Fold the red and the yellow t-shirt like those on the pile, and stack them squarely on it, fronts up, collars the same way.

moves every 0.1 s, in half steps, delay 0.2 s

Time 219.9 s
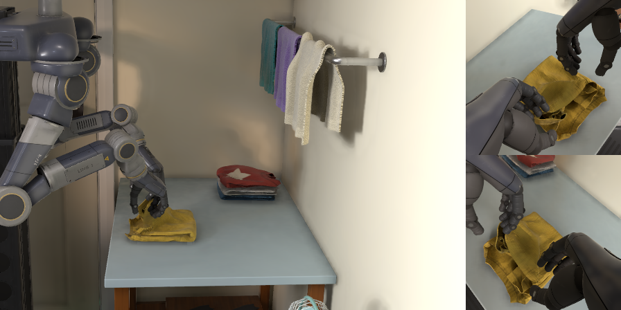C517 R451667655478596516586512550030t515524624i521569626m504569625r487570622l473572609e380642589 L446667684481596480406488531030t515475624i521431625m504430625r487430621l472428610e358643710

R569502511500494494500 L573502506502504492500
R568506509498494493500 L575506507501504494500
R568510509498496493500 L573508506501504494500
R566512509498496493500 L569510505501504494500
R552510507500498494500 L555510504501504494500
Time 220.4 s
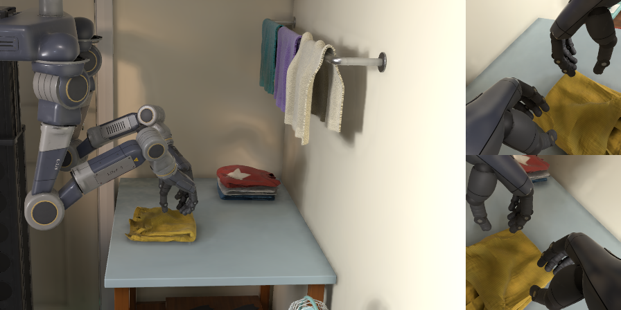C517 R473667658482598514583507555030t515524624i521569626m504569625r487570622l473572609e397652613 L469667686486598483407493536030t515475624i521431625m504430625r487430621l472428610e387652724

R534508505 L536508503
R514504502499500498500 L516504502
R502500499
hold
hold
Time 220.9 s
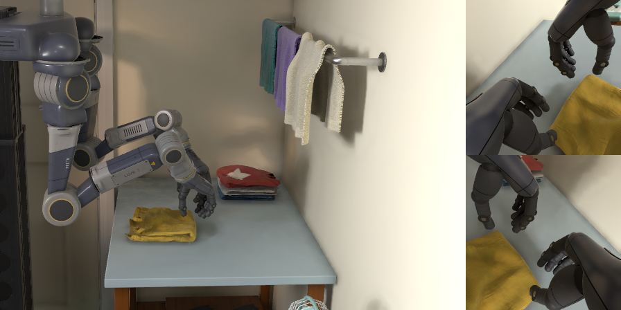C517 R481669659485598513583506556030t515524624i521569626m504569625r487570622l473572609e402653620 L478669687488598484408495538030t515475624i521431625m504430625r487430621l472428610e395652728

hold
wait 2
R496498499 L496500499
hold
hold
L498498500
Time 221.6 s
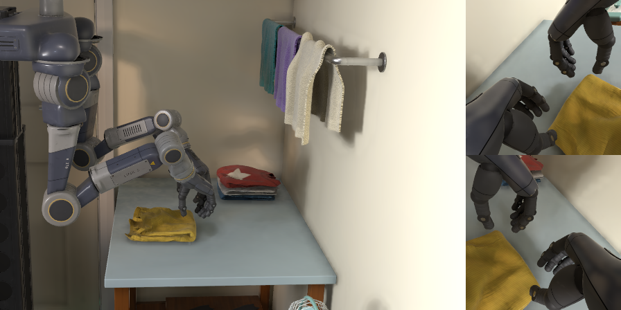C517 R481669659485598512583505556030t515524624i521569626m504569625r487570622l473572609e402653620 L478670687488598484407495537030t515475624i521431625m504430625r487430621l472428610e395652728

hold
R500504500 L500502500
R502512500 L502510499
R506520500500498500500 L504520499500502500500
R506528500 L506530500
R506534500500498498500 L506536500500502500500
R502538500 L502536500
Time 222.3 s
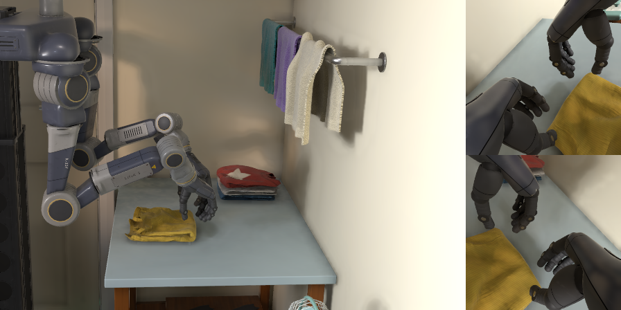C517 R483674659485598512582506557030t515524624i521569626m504569625r487570622l473572609e401653620 L479674687488598484408495538030t515475624i521431625m504430625r487430621l472428610e394653728

R498538500500498500500 L498536500
R498536500 L498536500
R498532500 L498532500
R498524500 L500524502
R498514501 L498516501
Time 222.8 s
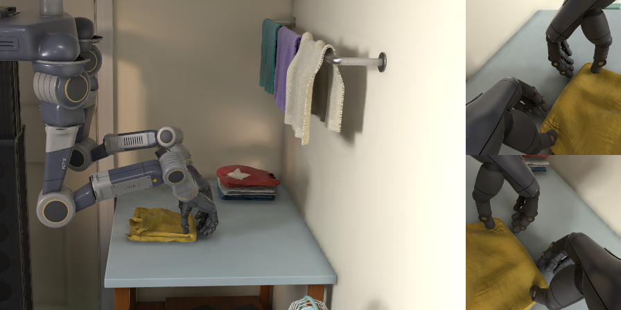C517 R483683659485598512581506558030t515524624i521569626m504569625r487570622l473572609e399652617 L480683686487598484408495539030t515475624i521431625m504430625r487430621l472428610e391653726

hold
R498504500 Lt498501500
hold
hold
R498504500500500502500t500504500i500494500m500495500r500494500l500495500 L498504500502500500500t498497500i500505500m500505500r500505500l500505500
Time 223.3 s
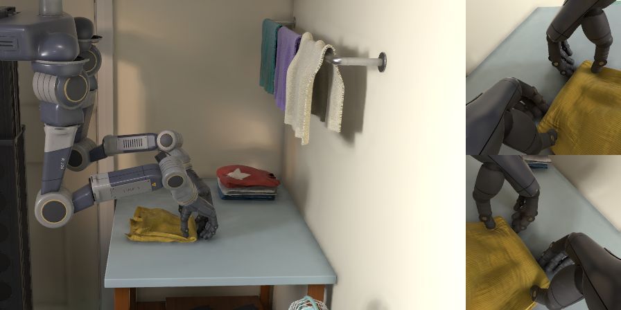C517 R483685659485598512581505558030t515524624i521569626m504569625r487570622l473572609e399652616 L480685687488598484408495539030t516475624i521431625m504430625r487430621l472428610e390653725

R498504500499500504500 L498504500501502502500
R496504499497500505500t500504500i500494500m500495500r500494500l500495500 L496504499502502507500t499497500i500505500m500505500r500505500l500505500
R496504499496500507500t500505500i500493500m500495500r500494500l500495500 L496504501504500509500t499496500i500505500m500505500r500505500l500506500
R496504501496500507500i500493500m500495500r500494500l500494500 L496504501504500509500i500505500m500505500r500505500l500506500
R496502499494500509500t500505500i500493499m500495500r500494500l500494500 L496504499504502509500t499497500i500505500m500505500r500505500l500506500
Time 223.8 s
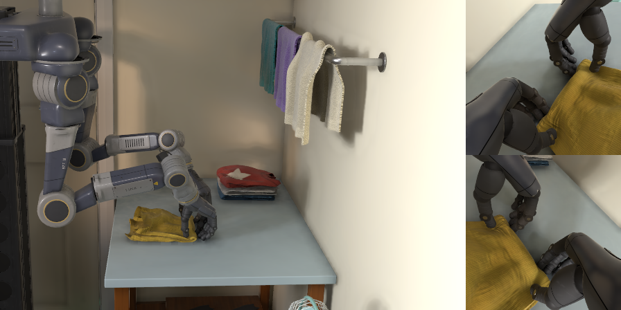C517 R483685659481598510581510558021t515527624i521562626m504563625r487563622l473566610e401653619 L479686687483598486409490539021t516473624i521436625m504437625r487436621l472435610e393653727

R494502499493498511500t500506500i500492499m500495500r500494500l500494500 L494504499504502509500t499496500i500506500m500505500r500505500l500506500
R494504499495498511500t500506500i500493499m500495500r500494500l500494500 L494504500503502511500t499496500i500506500m500505500r500505500l500506500
R494502499496498509500t500506500i500493500m500495500r500494499l500494500 L494504500503502511500t499495500i500507499m500505500r500505500l501506500
R494502499494500507500t500507499i500493499m500495500r500494500l500494500 L494502500502500509500t499495500i500508499m500505500r500505500l501506500
Rt500508499i500492498m500495500r500494500l500494500 Lt499494500i500508499m500505500r500505500l500506499
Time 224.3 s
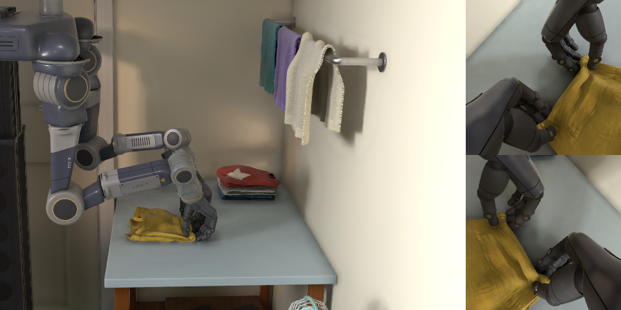C517 R482685658473596506579519558009t515531625i521555626m504556625r487554622l472557610e404653623 L479686687475596489410481540012t516470624i521441626m504444625r487444622l472444610e398652729

Rt500504500m500494500l500495499 L494502499501500502500t499493500i500507499m500505500r500505500
R497502497500500502500t500503499i499496498m500494499 Lt499492499i500508498m500506499r500505500
Rt500511497i499493498m501497498 Lt499497499m500507499r500504500
Rt501524492i498487495m501495497 Lt500483495i498510497m501505498
Rt503534486i498480492m501492495 Lt501471489i497516494m501507496
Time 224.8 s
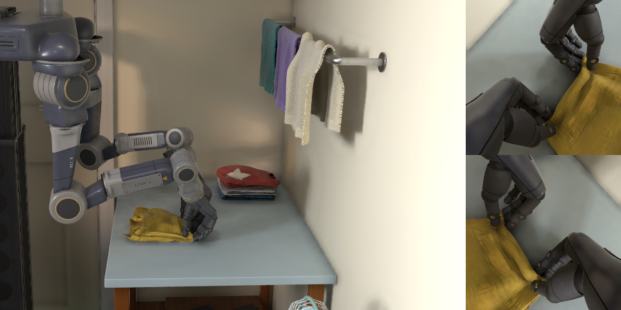C517 R481685658470595504579522557004t516532626i521552626m503551626r487547622l472549609e405652624 L478686687472595490411478539004t517467626i522447626m503448626r487451622l472451609e400652730

Rt504537483i498478490m501490495 Lt503462482i497521490m501509494
Lm501510494
hold
hold
Lt503465483
